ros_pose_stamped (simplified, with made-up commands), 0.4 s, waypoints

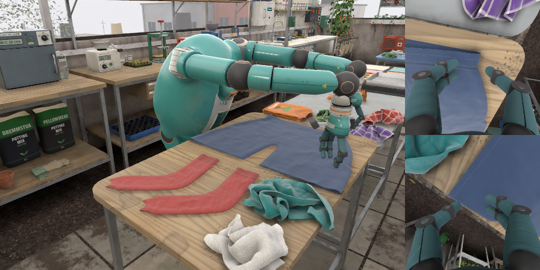R 671 -280 888, 0 0 -100, -59 81 0, 44, tips 0 -30 145, 12 31 147, -12 31 147. L 650 137 861, 0 1 -100, 100 -1 0, 49, tips 0 33 146, 12 -33 147, -12 -33 147. Base. Camera 779 -1171 1317, -51 77 -39, 84 55 -1
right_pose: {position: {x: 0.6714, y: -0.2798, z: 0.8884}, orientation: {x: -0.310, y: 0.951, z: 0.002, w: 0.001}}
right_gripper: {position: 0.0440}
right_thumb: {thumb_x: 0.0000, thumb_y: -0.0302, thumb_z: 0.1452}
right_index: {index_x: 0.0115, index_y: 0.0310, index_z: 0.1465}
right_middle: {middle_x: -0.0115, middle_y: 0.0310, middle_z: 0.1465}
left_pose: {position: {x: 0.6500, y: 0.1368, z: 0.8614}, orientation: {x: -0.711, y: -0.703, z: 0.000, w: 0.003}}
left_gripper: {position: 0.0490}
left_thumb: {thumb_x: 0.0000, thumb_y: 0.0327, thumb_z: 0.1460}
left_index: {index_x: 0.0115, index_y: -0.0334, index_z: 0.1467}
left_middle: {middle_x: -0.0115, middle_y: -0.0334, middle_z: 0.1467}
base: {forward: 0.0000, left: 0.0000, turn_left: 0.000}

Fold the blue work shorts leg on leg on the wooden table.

right_pose: {position: {x: 0.6841, y: -0.2909, z: 0.8666}, orientation: {x: -0.319, y: 0.948, z: 0.002, w: 0.003}}
right_gripper: {position: 0.0392}
right_thumb: {thumb_x: 0.0000, thumb_y: -0.0290, thumb_z: 0.1455}
right_index: {index_x: 0.0115, index_y: 0.0284, index_z: 0.1466}
right_middle: {middle_x: -0.0115, middle_y: 0.0284, middle_z: 0.1466}
left_pose: {position: {x: 0.6501, y: 0.1370, z: 0.8576}, orientation: {x: -0.711, y: -0.703, z: 0.000, w: 0.003}}
left_gripper: {position: 0.0365}
left_thumb: {thumb_x: 0.0000, thumb_y: 0.0251, thumb_z: 0.1450}
left_index: {index_x: 0.0115, index_y: -0.0270, index_z: 0.1462}
left_middle: {middle_x: -0.0115, middle_y: -0.0270, middle_z: 0.1462}
base: {forward: 0.0001, left: 0.0000, turn_left: 0.000}
